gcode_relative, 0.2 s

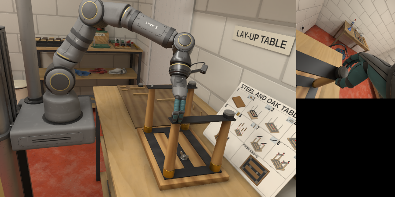R 403 -292 263, 0 0 -100, -43 -90 0, 40, tips 13 13 104, 20 65 105, 5 66 106. Base. Camera 119 -835 571, 30 87 -40, 95 -29 9

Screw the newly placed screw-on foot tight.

G91 G1 X0.0 Y0.9 Z0.2 A0.1 B0.0 C22.4 S40.6
